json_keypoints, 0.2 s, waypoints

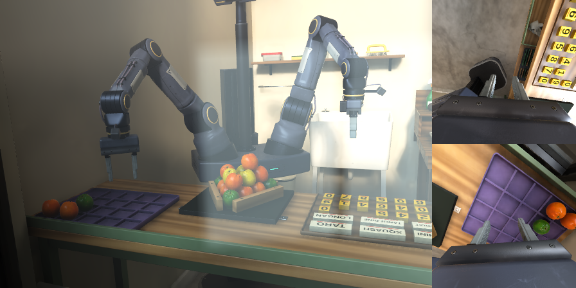R 426 -503 124, 0 1 -100, 6 -100 -1, 61. L 374 281 183, 0 0 -100, 88 -47 0, 36. Base. Camera 1615 -421 443, -97 17 -20, 18 98 -5
{"right": {"points": [426.1, -503.4, 244.4, 423.7, -462.3, 124.6, 428.6, -543.2, 124.2]}, "left": {"points": [374.8, 281.1, 302.7, 399.2, 267.8, 182.6, 349.7, 294.3, 182.8]}, "base": [0.0, 0.0, 0.000]}

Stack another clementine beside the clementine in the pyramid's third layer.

{"right": {"points": [425.7, -620.7, 214.8, 424.1, -579.8, 94.9, 426.8, -660.9, 94.7]}, "left": {"points": [375.0, 280.7, 302.6, 399.4, 268.2, 182.4, 349.7, 294.4, 182.7]}, "base": [-0.2, -0.1, -0.001]}
